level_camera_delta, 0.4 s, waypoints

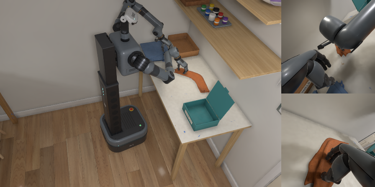R 427 1456 1622, -2 100 -1, 89 1 -45, 40, tips 17 18 124, 26 75 125, 6 75 125, -15 75 121. L 275 1340 1765, 0 100 0, -99 0 16, 32, tips 17 -22 124, 26 -71 125, 6 -71 124, -15 -71 121. Base. Camera 1482, 2 74 67, 100 -2 0

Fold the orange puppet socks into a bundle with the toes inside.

R499516499500500500501t500500500i500501501m500499499r500499500 L501500500500500500499t500500500i500500500r500500500 B500500500
